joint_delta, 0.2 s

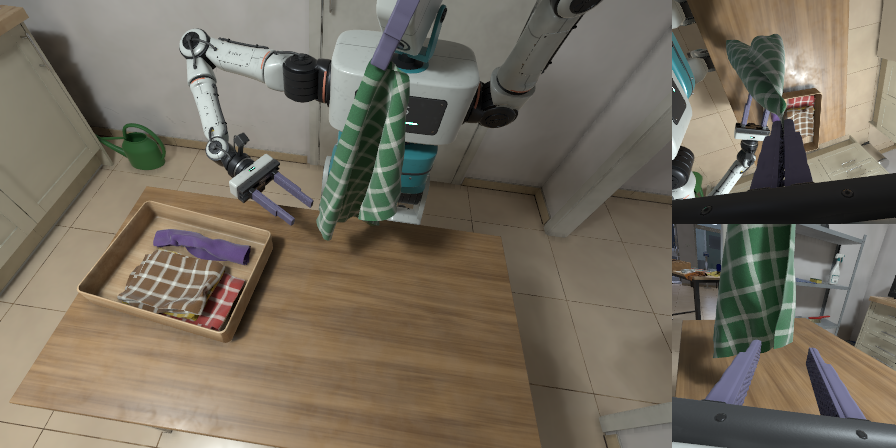R joints 91 110 -124 134 -5 34 -118, 330 -197 159, 47 87 -14, 88 -48 0, 59. L joints 161 1 -107 53 -24 100 146, 336 -62 550, 21 -29 -93, 97 -3 23, 3. Torso joints 305. Base. Camera 829 -77 800, -59 -3 -80, -14 99 6

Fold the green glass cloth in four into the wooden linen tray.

R517473479506519466483496 L500500500500500500500497 B500500500
